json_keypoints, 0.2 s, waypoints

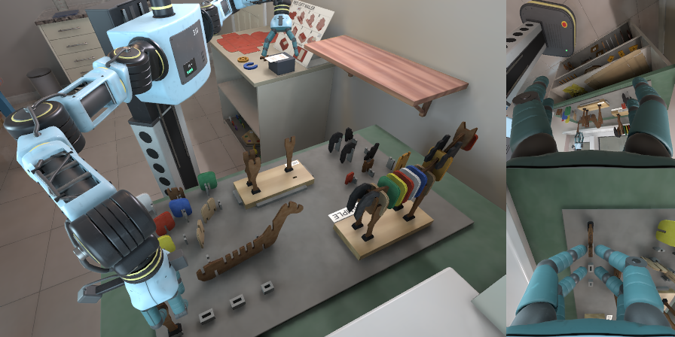R 364 -654 955, 0 0 -100, -65 76 0, 10, tips 19 -13 131, 19 13 131, -19 13 131, -19 -13 131. L 341 302 1036, 6 -42 -91, 99 14 0, 112, tips 19 66 131, 19 -66 131, -19 -66 131, -19 66 131. Base. Camera 583 -768 1419, -26 68 -68, 95 29 -7
{"right": {"points": [363.6, -654.3, 1075.2, 373.7, -665.6, 955.2, 353.8, -642.5, 955.2], "thumb": [18.6, -13.1, 131.3], "index": [18.6, 13.5, 130.9], "middle": [-18.6, 13.4, 131.0], "ring": [-18.6, -13.3, 131.0]}, "left": {"points": [333.5, 352.4, 1144.7, 405.8, 311.8, 1035.8, 275.4, 293.2, 1035.9], "thumb": [18.6, 66.0, 131.1], "index": [18.6, -66.1, 131.0], "middle": [-18.6, -66.1, 131.0], "ring": [-18.6, 66.0, 131.1]}, "base": [0.0, 0.0, 0.000]}

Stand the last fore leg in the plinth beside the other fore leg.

{"right": {"points": [363.6, -654.6, 1075.0, 370.7, -662.4, 955.0, 356.9, -646.4, 955.0], "thumb": [18.6, -7.5, 131.3], "index": [18.6, 9.5, 130.9], "middle": [-18.6, 8.3, 131.0], "ring": [-18.6, -8.3, 131.0]}, "left": {"points": [333.4, 353.1, 1144.5, 405.7, 312.3, 1035.7, 275.3, 293.7, 1035.7]}, "base": [0.3, 0.1, 0.000]}
